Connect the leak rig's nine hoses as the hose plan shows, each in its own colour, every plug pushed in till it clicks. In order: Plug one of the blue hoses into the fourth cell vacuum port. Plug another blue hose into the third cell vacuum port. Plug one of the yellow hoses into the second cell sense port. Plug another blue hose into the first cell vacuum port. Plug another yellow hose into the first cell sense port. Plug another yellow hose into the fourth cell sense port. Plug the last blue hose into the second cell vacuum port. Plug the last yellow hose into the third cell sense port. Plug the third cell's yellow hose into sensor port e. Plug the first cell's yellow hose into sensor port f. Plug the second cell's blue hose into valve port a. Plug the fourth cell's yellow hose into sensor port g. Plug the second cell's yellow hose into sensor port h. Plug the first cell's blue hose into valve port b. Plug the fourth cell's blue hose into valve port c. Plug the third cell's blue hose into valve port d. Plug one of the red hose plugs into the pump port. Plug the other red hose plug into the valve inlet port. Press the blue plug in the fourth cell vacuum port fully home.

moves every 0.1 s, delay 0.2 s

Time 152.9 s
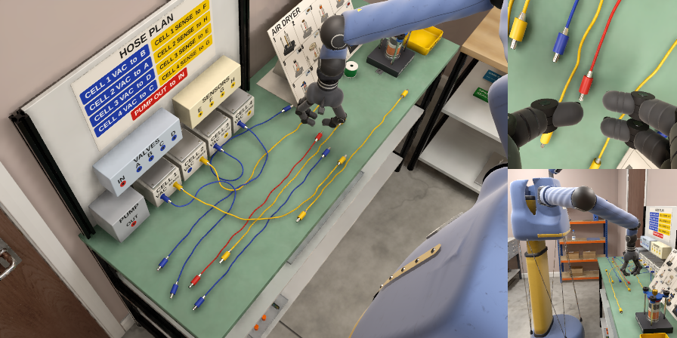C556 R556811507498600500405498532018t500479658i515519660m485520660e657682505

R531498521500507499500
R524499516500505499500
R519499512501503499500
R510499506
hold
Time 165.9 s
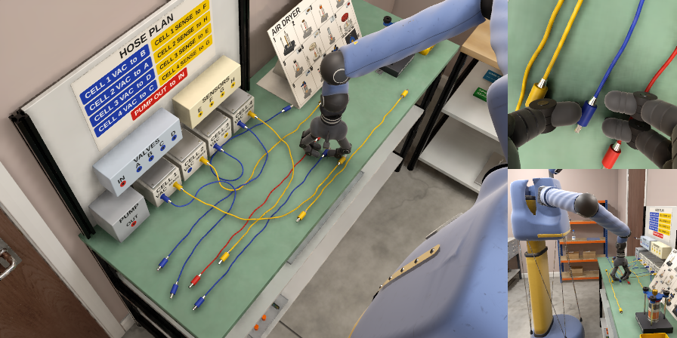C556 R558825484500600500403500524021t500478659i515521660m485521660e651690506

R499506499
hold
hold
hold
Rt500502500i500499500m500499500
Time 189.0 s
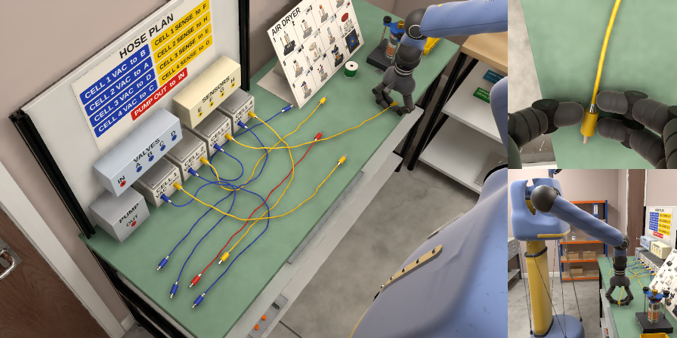C556 R619828536500600501432500573011t500480658i515512660m485515660e699682490

Ri500495500
Rt500502500i500499500m500499500
Rt500505499i500499499m500497499
Rt500507498i500497498m500495498
Rt500507497i500496498m500495498
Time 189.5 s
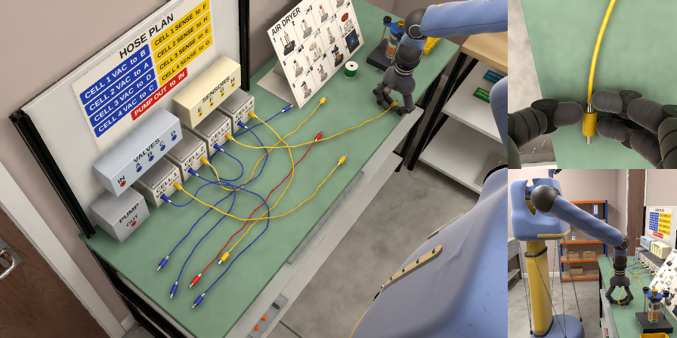C556 R619828536500600500432500573010t500479658i515508660m485516660e699682490

R500498498t500507497i500495498m500495498
R499488495
R496476490500498500500m500495498
R490466477500495500500
R483463463500491500500
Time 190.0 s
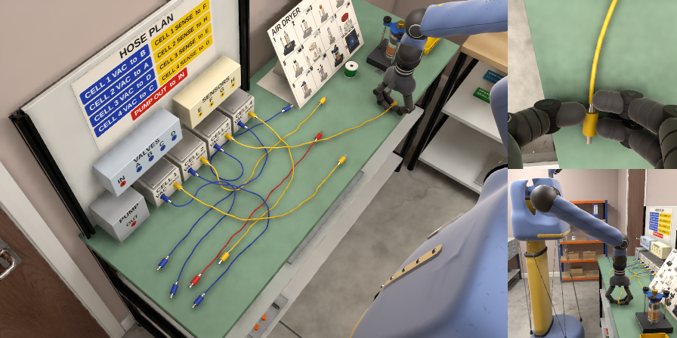C556 R619826535500600500432500573007t500482658i515509660m485514660e700681489

R477466453500488500500
R472471449499486499500
R467472451499484499500e490495507
R463471454499482500500e483495510
R460470458499481500500e477496513
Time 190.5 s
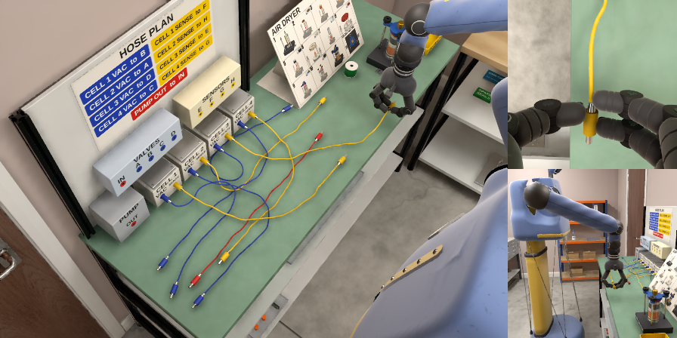C556 R610809516500600501420499560007t500482658i515509660m485514660e704678487

R457468459499481499500e470495517
R454467463499480499500e464494519
R453467465499478499500e458493520
R451469468499478499500e454490520
R449471470499478500500e451488519
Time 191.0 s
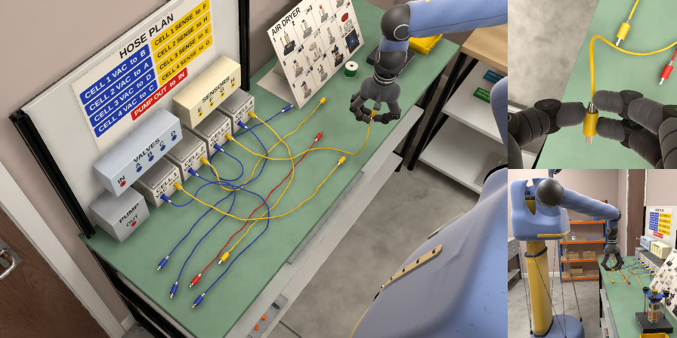C556 R589793494500600501404499529007t500482658i515509660m485514660e691675494

R446473473499478500500
R444477476499478499500
R442481479500478499500
R440485483500478500500e437491510
R439490486499479500500e438486507
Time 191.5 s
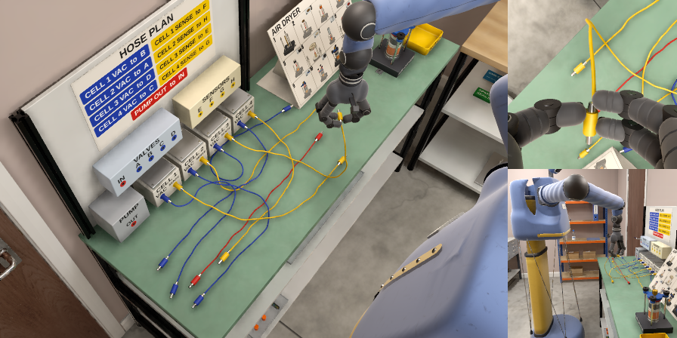C556 R561779479500600501401500487007t500482658i515509660m485514660e661669505

R440493489499480500500e436473502
R440495492500481501500e438467498
R439496495501481501500e439478495
R439498496500482501500e444494494
R437500497500483501500e442498491
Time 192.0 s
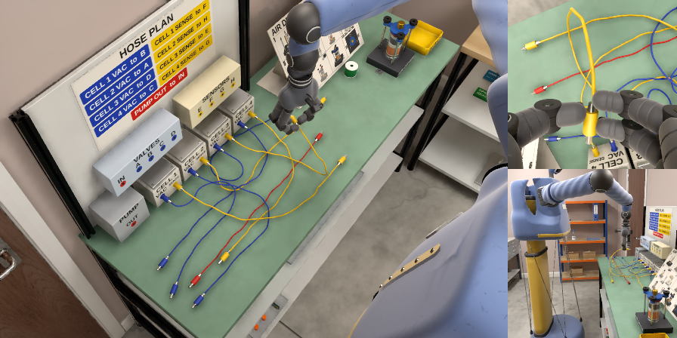C556 R531774473501600500412501453007t500482658i515509660m485514660e623657507

R438503499500485501500e440486486
R439505503501486501500e443486484
R444507507501488501500e450498485
R452510510501491501500e459507487
R461512513500495502500e467511489
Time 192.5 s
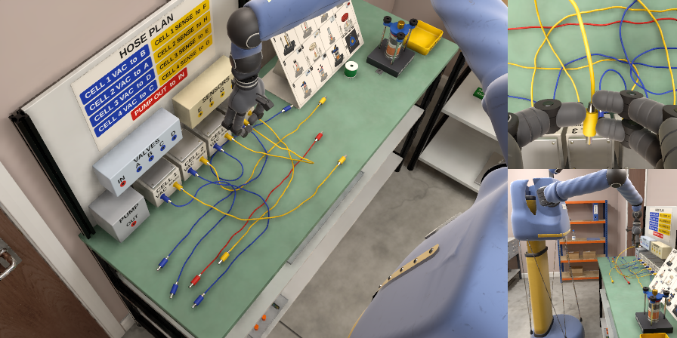C556 R494776473501600500433501426007t500482658i515509660m485514660e590651501

R470513513
R479511513501500501500
R486508510
R493504505
R498501500
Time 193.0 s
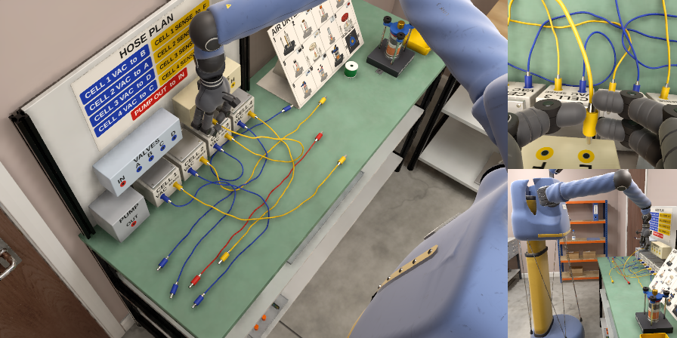C556 R473782479501600500440500420007t500482658i515509660m485514660e572654495

hold
hold
hold
R499498501t500508496i500493496m500494497
R497498503500501500500t500509496i500492496m500492497
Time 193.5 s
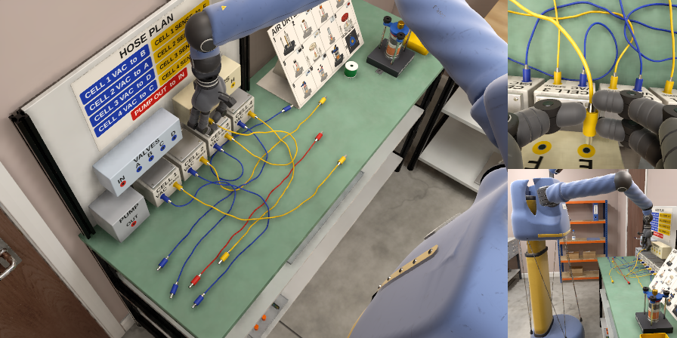C556 R471784481500600500440500420007t500482658i515509660m485514660e571656494

R496498503
R496498502t500507497i500494497m500494498
R496498502
R496498502
Ri500493497
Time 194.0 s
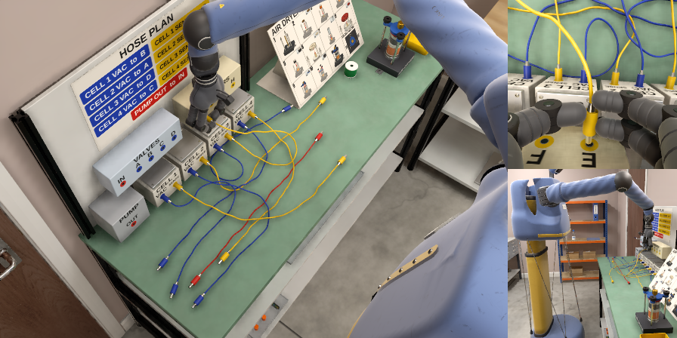C556 R470784483500600500439500420006t500482659i515509660m485514660e570656494

Rt500508496m500493497
Rt500509495i500492496m500492496
Rt500510495i500491496m500491496
Rt500512494i500490495m500490495
R498498500500500500500t500517489i500486491m500485492
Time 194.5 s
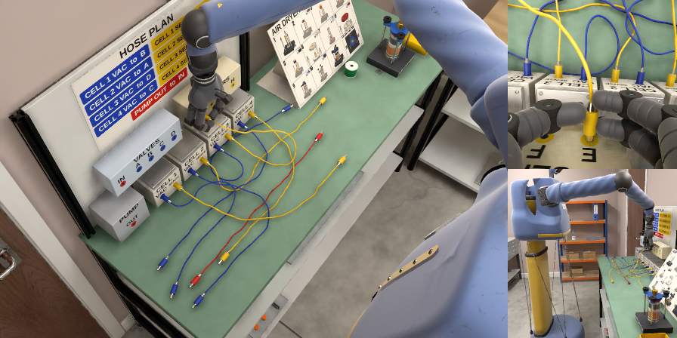C556 R469784483500600500440500420006t500482659i515508661m485514660e569656493

R496498502t500518489i500485491
R495498503t500518489m500484492
R494499504500500500500i500485491
R494498504500499500500
R494498505500498500500
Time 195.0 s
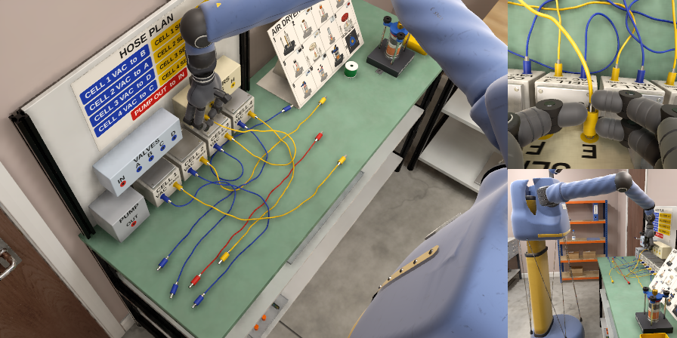C556 R468784484500600500440500420005t500483659i515508660m485514660e568656493

R494498505
hold
hold
R497498502500500500500
hold
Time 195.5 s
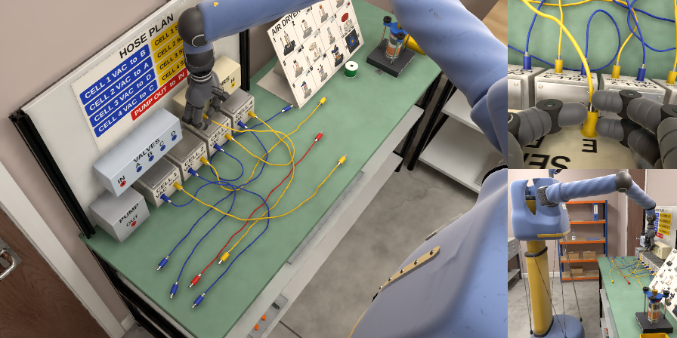C556 R467784485500600500442500419004t500484659i515508661m485513660e567657492

hold
R498498500t500513492i500491494m500489494
R500498499t500503497i500502497m500499497
Rt500497500i500510500m500505500
R500497499t500496501i500511500m500506500
R504488495t500495500i500510500m500505500
R511479489t500497500i500505500m500504500
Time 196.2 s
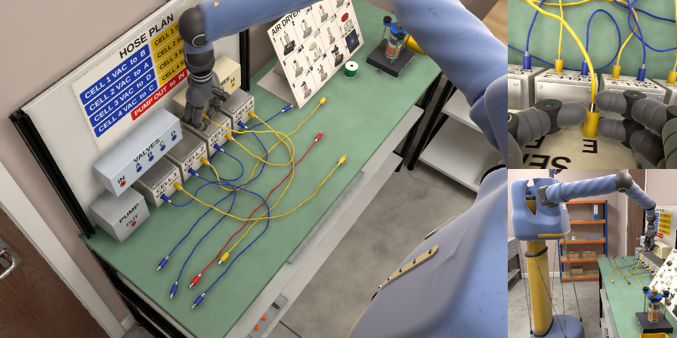C556 R467784485500600500442500419008t500483658i515512660m485515660e568656493

R524475480500502500500t500499500i500501500m500501500e520485507
R536478472500505500500e527488510
R548484474500510500500i500499500m500499500e538493514
R556491480499515499500e544501516
R560495489499519499500e551505517
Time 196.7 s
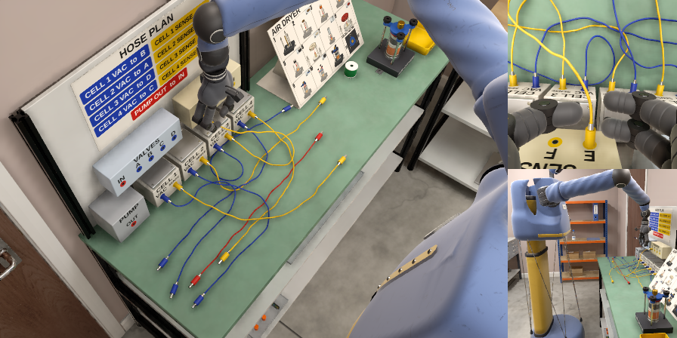C556 R479774477499600500437500422019t500479659i515520660m485520660e577650496

R561498497499521499500e556505516
R561499502499523500500e553493510
R561499504499525499500e555490508
R562498504499526499500e559498507
R561500504499527499500e562506506
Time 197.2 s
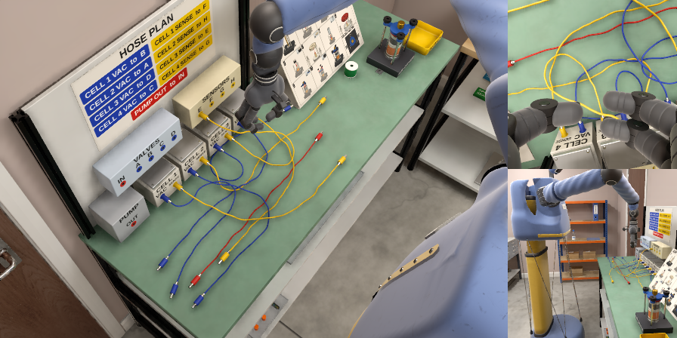C556 R512772474499600500413499451018t500479659i515520660m485519660e605648504

R560502505500527499500e562511504
R561506505500527499500e563513501
R559514505500526499500e559515498
R554523505500525499500
R546535503500524499500
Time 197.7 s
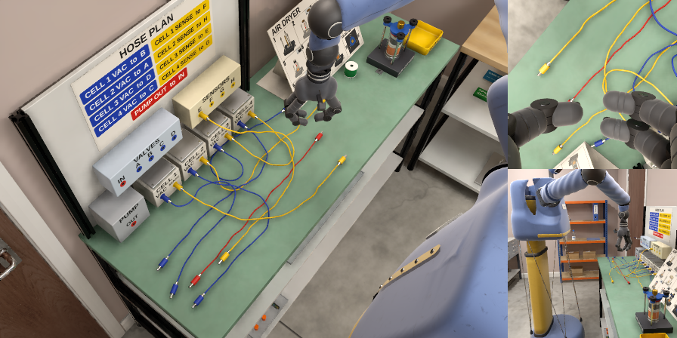C556 R545775478499600500400499500018t500479659i515520660m485519660e639650506

R538542502500523500500
R530546502500520500500e525526497
R523544502500516500500
R518539500500512500500
R516533500501509500500
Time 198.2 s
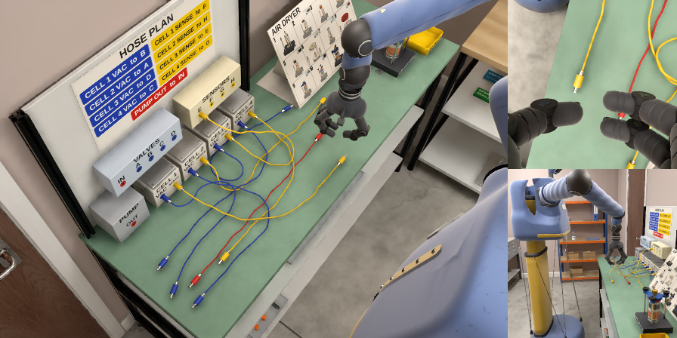C556 R566796480500600500409500541018t500479659i515520660m485519660e660663505

R514526500501506500500
R510519499500504500500
R505510499
hold
R499498499501500501500
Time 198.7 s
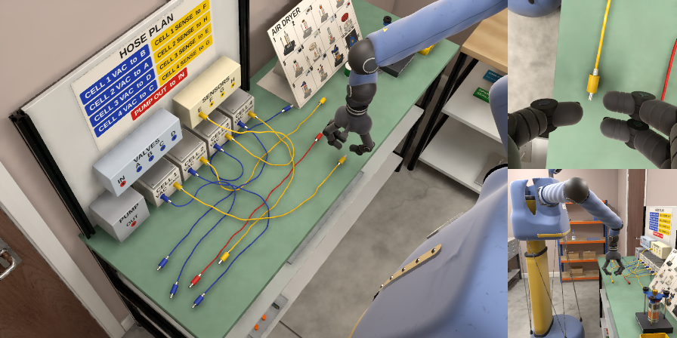C556 R574812481500600500415501553018t500479659i515520660m485519660e665672504

hold
hold
R496511492t500499500i500501500m500502500
R492524487500499500500
R491529487500498499500
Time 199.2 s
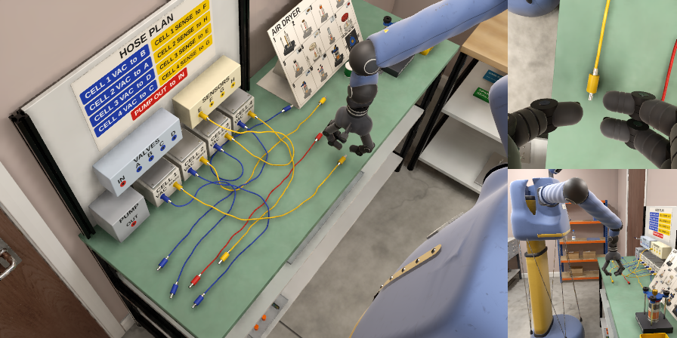C556 R574812481500600500415499553018t500479659i515520660m485519660e665673504

R493526490i500501500
R496521493
R499515496
R500507498
hold
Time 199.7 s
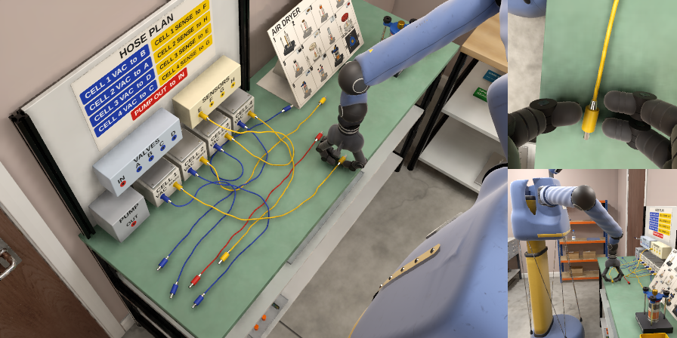C556 R570827476501600500414501552020t500478659i515521660m485521660e655681506

hold
Rt500504501i500496501m500496501
hold
Rt500504500i500496500m500495500
Rt500504500i500495500m500495500
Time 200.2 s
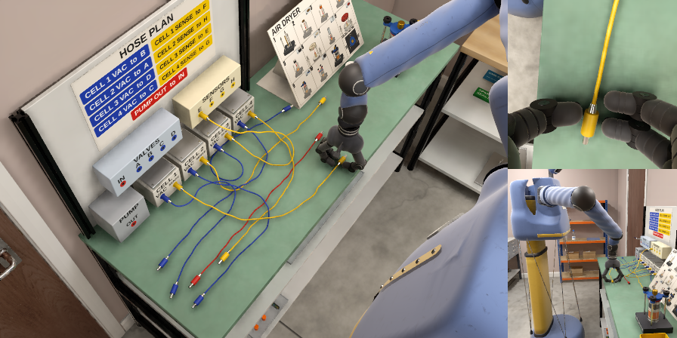C556 R570828476500600500414500552018t500480658i515520660m485520660e655682506

Ri500495500m500495500
Rm500495500
Rt500498500i500495500m500501500
Ri500495500m500501500
Ri500495500
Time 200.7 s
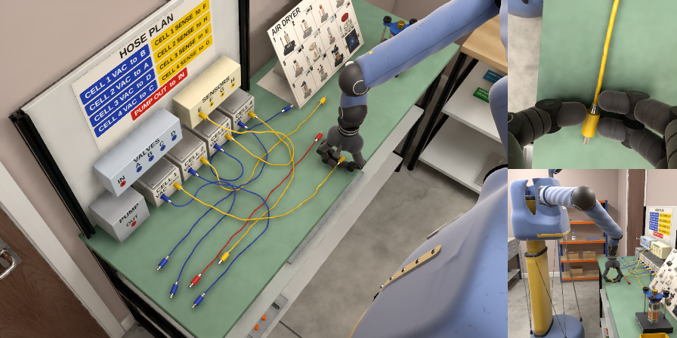C556 R570828476500600500414500552009t500483659i515515660m485515660e655682506

Ri500495500
Ri500495500
Ri500495500
Ri500495500
Ri500495500
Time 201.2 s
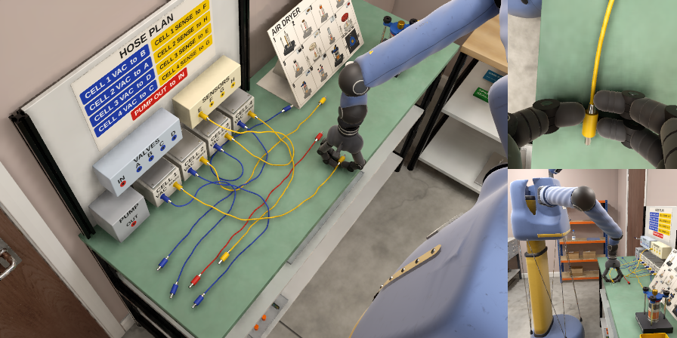C556 R569828476500600500414500552009t500481658i515510660m485516660e655682506

Rt500502500i500499500m500499500
Rt500505499i500498499m500497499
Rt500507497i500496497m500495498
Rt500507497
R501494498500499500500m500495498
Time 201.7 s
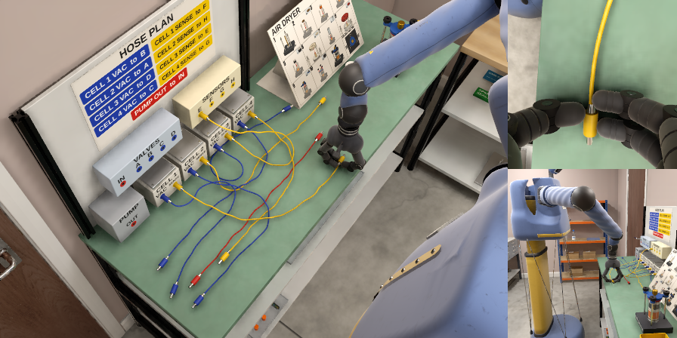C556 R570828476500600500414500552008t500482658i515509660m485516660e655682506

R501482496i500495498e506489500
R500468487500496500500
R497457473501491501500
R492453465501486502500
R487452463501482502500e492480502
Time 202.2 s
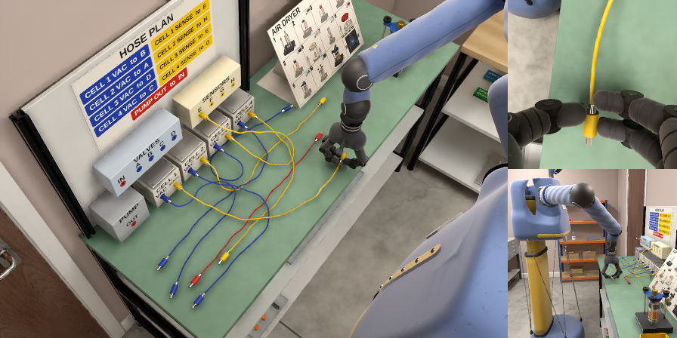C556 R570818472499600500412499547006t500483658i515509660m485515660e657678506

R478450468501479502500
R470447478501477503500
R464449490500475503500e484473501
R458452499500474503500e483472501
R452459505499473504500e482478500
